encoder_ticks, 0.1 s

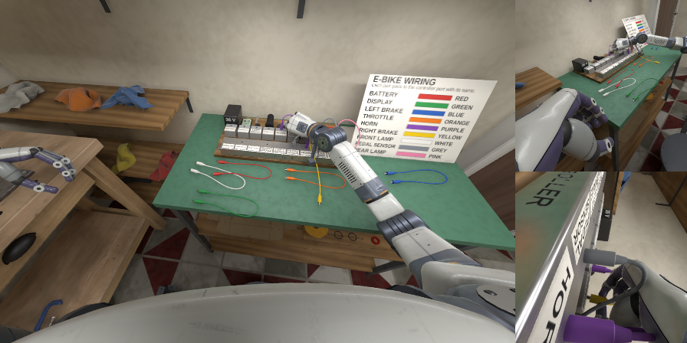R joints 34 30 -30 88 42 -29 -62, 731 -195 76, 86 -17 -48, 30 93 21, 1, tips 15 35 106, 19 56 108, 7 45 63, -10 44 56, -22 42 51. L joints 78 95 -81 83 146 -83 -49, 389 479 183, -25 -49 -84, -75 64 -15, 24, tips 15 -28 124, 21 -66 125, 4 -66 125, -12 -67 122, -27 -69 109. Torso joints 674. Base. Camera 123 -4 538, 61 -3 -79, -5 -100 0
2432,2391,1706,3051,2531,1714,1337,1,15,35,106,19,56,108,7,45,63,-10,44,56,-22,42,51,2932,3129,1126,2996,3714,1104,1492,24,15,-28,124,21,-66,125,4,-66,125,-12,-67,122,-27,-69,109,674,0,0,2048

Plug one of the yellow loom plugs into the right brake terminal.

2423,2388,1703,3045,2528,1722,1335,0,20,55,93,23,35,94,7,45,63,-10,44,56,-21,42,51,2932,3126,1126,2993,3713,1103,1494,23,15,-28,124,21,-66,125,4,-66,125,-12,-67,122,-27,-69,109,673,0,0,2048
